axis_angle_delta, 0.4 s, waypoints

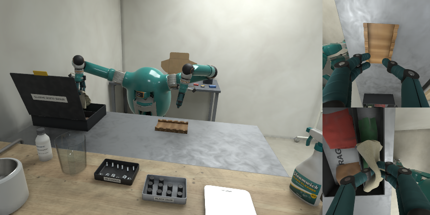R 412 -407 163, 0 -5 -100, -100 -2 0, 0, tips 0 -8 144, 12 8 145, -12 9 145. L 464 315 163, 0 -17 -98, 100 1 0, 26, tips 0 22 145, 12 -21 147, -12 -21 146. Base. Camera 1731 409 621, -92 -15 -36, -18 98 3

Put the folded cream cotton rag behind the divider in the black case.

right position: 4.8 0.1 -5.1; rotation: 0.00 0.99 -0.13 2.8; thumb: 0.0 0.6 -0.3; index: 0.0 -0.4 -0.1; middle: 0.0 -0.6 -0.2
left gripper: 2.7; thumb: 0.0 0.0 0.0; index: 0.0 0.0 0.0; middle: 0.0 0.0 0.0
base: 0.0 0.0 0.0
